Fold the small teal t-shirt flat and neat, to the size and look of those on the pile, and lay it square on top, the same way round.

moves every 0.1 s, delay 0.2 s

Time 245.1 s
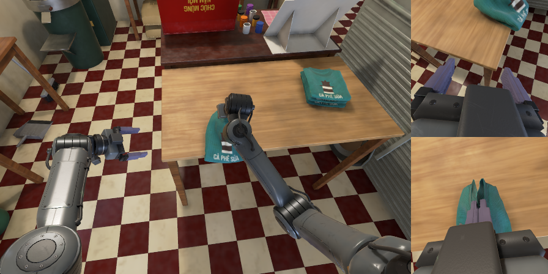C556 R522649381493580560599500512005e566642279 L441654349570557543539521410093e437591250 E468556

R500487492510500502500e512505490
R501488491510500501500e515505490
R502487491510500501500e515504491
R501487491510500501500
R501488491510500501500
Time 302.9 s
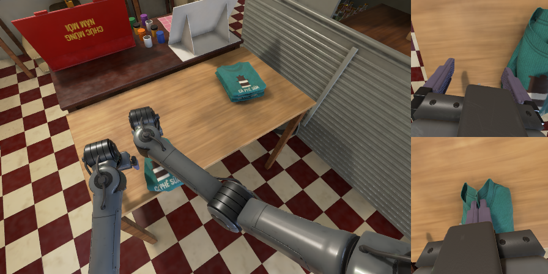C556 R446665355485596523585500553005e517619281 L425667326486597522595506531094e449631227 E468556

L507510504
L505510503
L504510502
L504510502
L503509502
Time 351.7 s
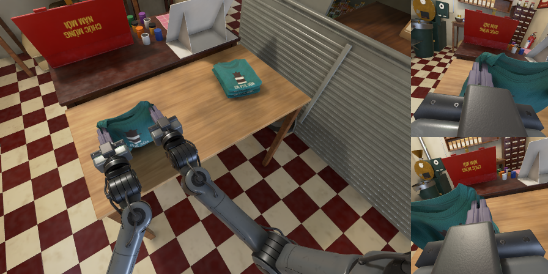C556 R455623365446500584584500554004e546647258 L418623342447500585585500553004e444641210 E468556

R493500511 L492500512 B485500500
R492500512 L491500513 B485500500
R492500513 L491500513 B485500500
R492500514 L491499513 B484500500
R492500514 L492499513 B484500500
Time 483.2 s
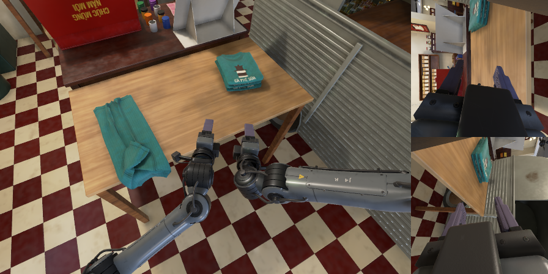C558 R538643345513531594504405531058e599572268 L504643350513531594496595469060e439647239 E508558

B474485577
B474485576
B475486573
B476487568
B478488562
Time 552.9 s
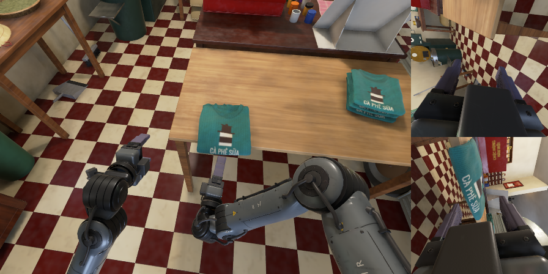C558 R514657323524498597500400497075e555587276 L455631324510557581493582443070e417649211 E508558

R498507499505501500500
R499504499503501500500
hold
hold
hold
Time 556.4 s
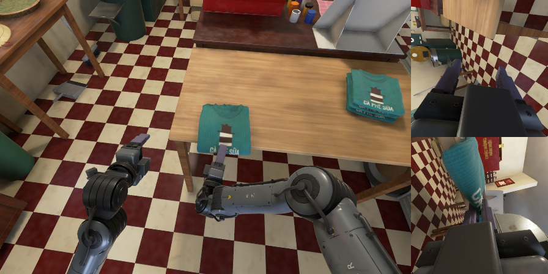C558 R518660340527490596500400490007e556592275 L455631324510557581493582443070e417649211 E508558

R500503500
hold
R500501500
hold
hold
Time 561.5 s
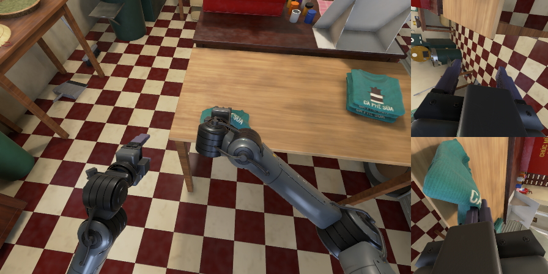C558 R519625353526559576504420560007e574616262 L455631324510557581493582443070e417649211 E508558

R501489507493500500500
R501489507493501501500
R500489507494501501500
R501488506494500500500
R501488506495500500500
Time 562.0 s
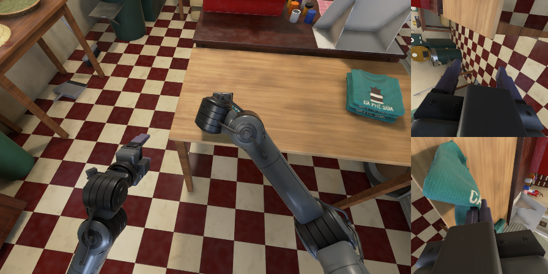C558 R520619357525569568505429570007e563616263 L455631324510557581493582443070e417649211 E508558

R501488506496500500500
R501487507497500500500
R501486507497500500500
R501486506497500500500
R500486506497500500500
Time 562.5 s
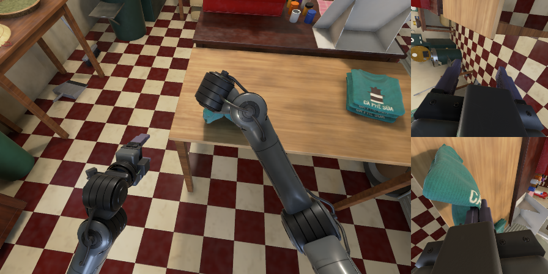C558 R520612361525575562505435576007e556611266 L455631324510557581493582443070e417649211 E508558

R500487506497500500500
R501487505498500500500
R501489504498500500500
R501491503498500500500
R500493502
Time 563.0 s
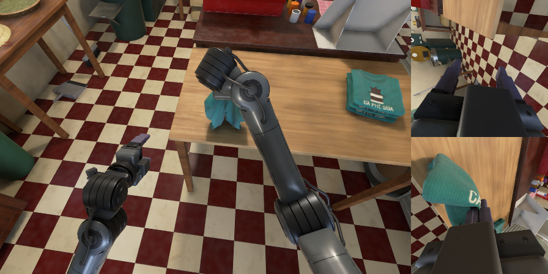C558 R521605364525578558505440580007e551605270 L455631324510557581493582443070e417649211 E508558

R500495502499500500500
hold
hold
hold
hold
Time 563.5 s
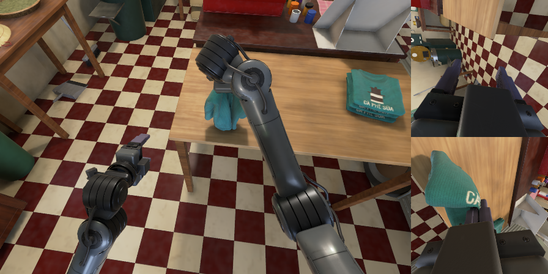C558 R521602365525579556505441581007e550603271 L455631324510557581493582443070e417649211 E508558

hold
hold
hold
hold
hold
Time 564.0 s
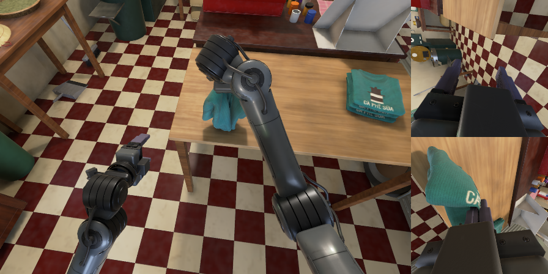C558 R521602365525579556505441581007e550603271 L455631324510557581493582443070e417649211 E508558

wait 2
R500501501
R500502502
R501503503501500500500
R501504503
R501506503501500500500
R500507504
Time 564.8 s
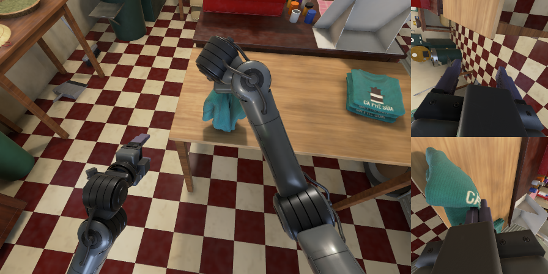C558 R521604366525579557505441580007e551603271 L455631324510557581493582443070e417649211 E508558

R500508503501500500500
R500507502502500500500
R500508500502500500500
R500507498502500500500
R499506495502500500500
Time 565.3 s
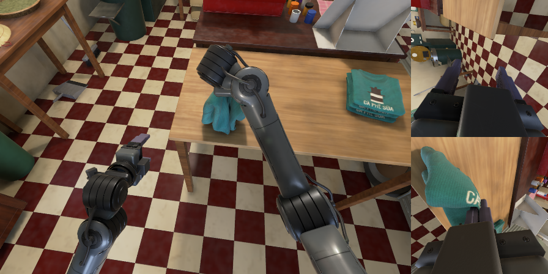C558 R521608367525577559505438579007e553604270 L455631324510557581493582443070e417649211 E508558

R498506492
R498506490501500500500
R499505489502500500500
R499506488502500500500
R499506487502500500500
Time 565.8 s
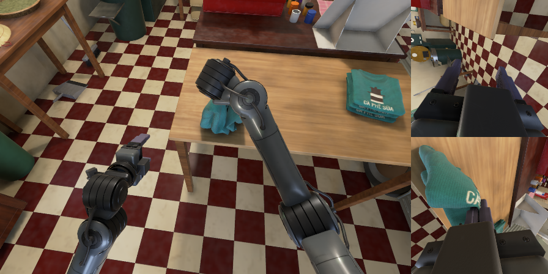C558 R520612363525575561505436576007e556610267 L455631324510557581493582443070e417649211 E508558

R499506487
R498506488501500499500
R498507490503500499500
R499508492504500500500
R500509492504500500500
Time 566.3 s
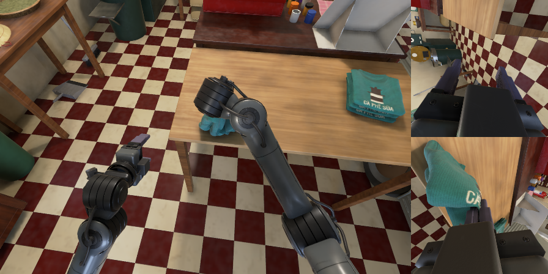C558 R519615356525572565505432574007e559616263 L455631324510557581493582443070e417649211 E508558

R499509492505500500500
R499510492505500500500
R500511492505500500500
R500510494505500500500
R499509495504500499500
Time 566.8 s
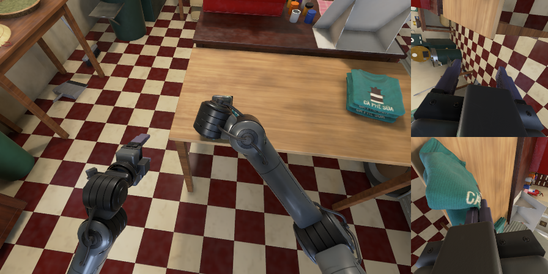C558 R519620351525566571505426567007e568619260 L455631324510557581493582443070e417649211 E508558

R499507495503500499500
R500506496503500500500
R500505497
R500504498501500500500
hold
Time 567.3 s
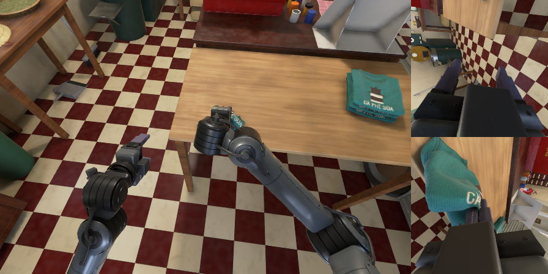C558 R519624349526561575504422562007e574618260 L455631324510557581493582443070e417649211 E508558

R500500500
hold
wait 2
R500498501
R500496503
R500493504499500500500
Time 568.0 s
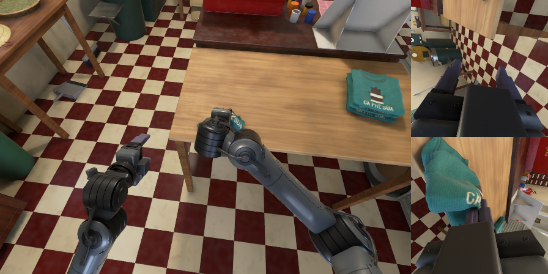C558 R519625349526561575504422562007e574618260 L455631324510557581493582443070e417649211 E508558

R500490505498500500500
R500489507497500500500
R501487508496500500500
R501484510496500500500
R501483511496500500500
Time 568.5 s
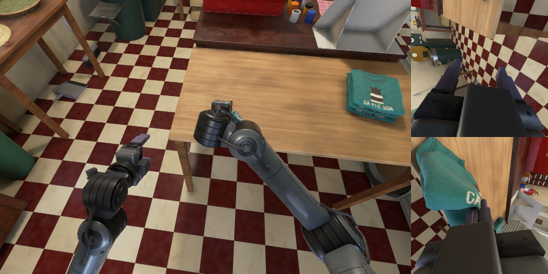C558 R519619352526564572504425566007e569618261 L455631324510557581493582443070e417649211 E508558

R501482512496500500500
R501483512496500501500
R502483512497500500500
R502482513497500500500
R502481514
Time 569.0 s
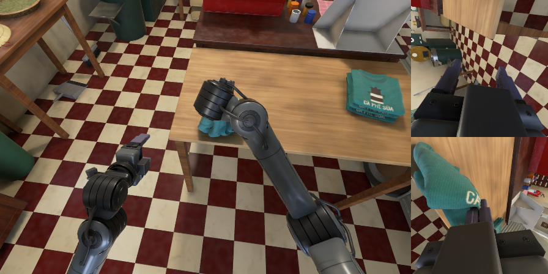C558 R520610358525570567505430571007e560613265 L455631324510557581493582443070e417649211 E508558

R502481514499500500500
R503483514
R503485514499500500500
R503489515
R503493516
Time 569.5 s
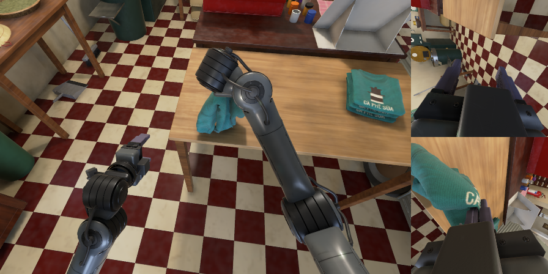C558 R521600366525572565505432574007e555604270 L455631324510557581493582443070e417649211 E508558

R503497517502500500500
R503499518504500500500
R503499518504500500500
R503499518504500500500
R503499519504500500500
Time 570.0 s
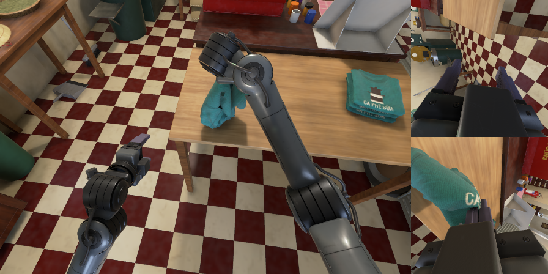C558 R523599376525570567505430571007e557596274 L455631324510557581493582443070e417649211 E508558

R503500520504500499500
R503500521504500499500
R503500521504500500500
R503499519504499500500
R503500516504499500500
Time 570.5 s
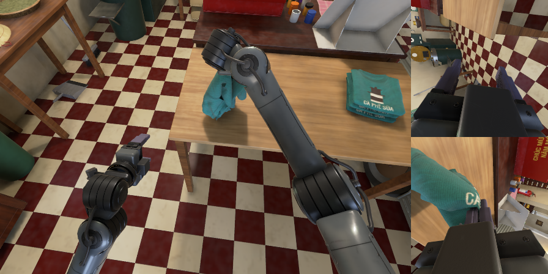C558 R524599387526564572504425566007e557588276 L455631324510557581493582443070e417649211 E508558

R502500514503500500500
R501500512502500500500
R500500508502500500500
R501500506
hold
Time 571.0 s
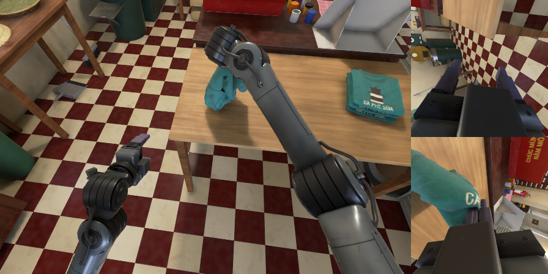C558 R526599395526561575504421562007e555583277 L455631324510557581493582443070e417649211 E508558

hold
hold
hold
hold
hold
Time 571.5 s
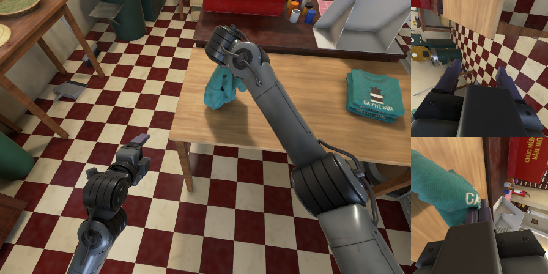C558 R526599396526560575504421562007e555582278 L455631324510557581493582443070e417649211 E508558

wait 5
R500498501
R500496501
R500493502
R500491502
R500489502
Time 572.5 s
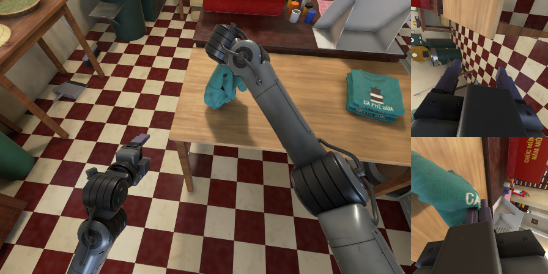C558 R526597396526560575504421562007e554581278 L455631324510557581493582443070e417649211 E508558

R500489502
R500489502
R500489502
R500489503
R501490503
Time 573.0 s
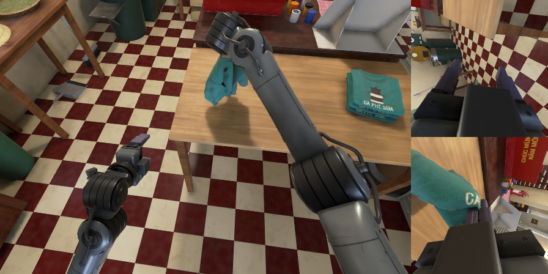C558 R526591397526560575504421562007e553577278 L455631324510557581493582443070e417649211 E508558

R501492502
R500494501
hold
hold
hold
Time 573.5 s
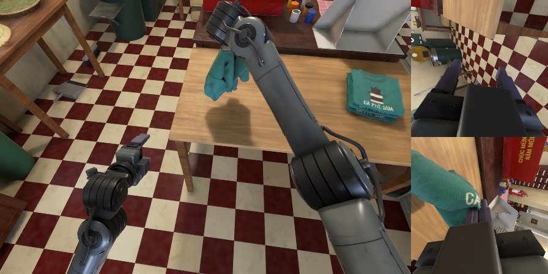C558 R526587398526560575504421562007e551573279 L455631324510557581493582443070e417649211 E508558

hold
hold
hold
hold
hold
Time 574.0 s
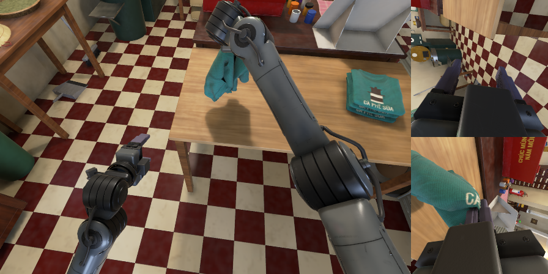C558 R526588398526560575504421562007e551574279 L455631324510557581493582443070e417649211 E508558

hold
hold
hold
hold
hold
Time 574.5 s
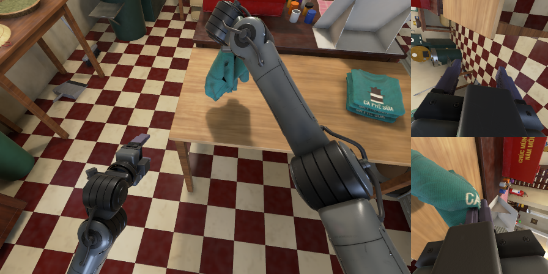C558 R526588398526560575504421562007e551574279 L455631324510557581493582443070e417649211 E508558

hold
hold
hold
hold
hold
hold
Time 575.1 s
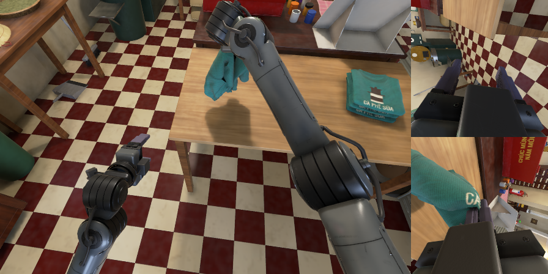C558 R526588398526560575504421562007e551574279 L455631324510557581493582443070e417649211 E508558

hold
hold
hold
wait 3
R500502500
R500504500
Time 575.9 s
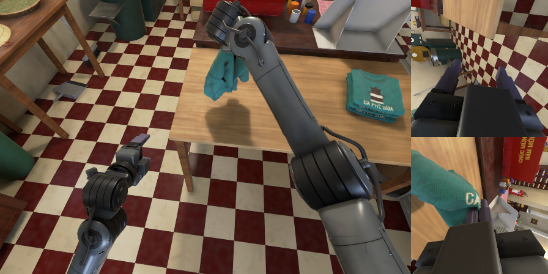C558 R526588398526560575504421562007e551574279 L455631324510557581493582443070e417649211 E508558

R500506500
R500507500
R500509500
R501510500
R501512500
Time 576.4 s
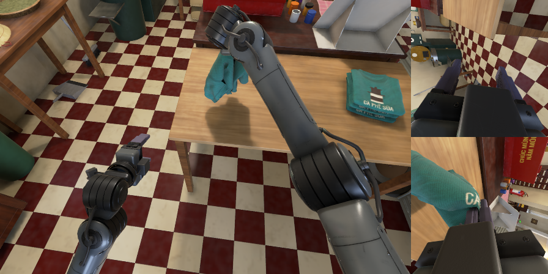C558 R526591398526560575504421562007e552576278 L455631324510557581493582443070e417649211 E508558

R500514500
R500514499
R500514499
R499515497
R499515494499500500500
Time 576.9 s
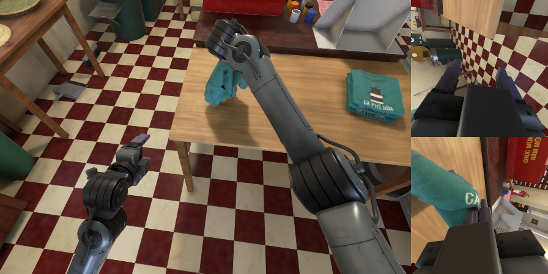C558 R526598398526560575504421562007e553580278 L455631324510557581493582443070e417649211 E508558

R499513489498500500500
R498512485497500500500
R498512483
R497512481498500500500
R497512480497500500500
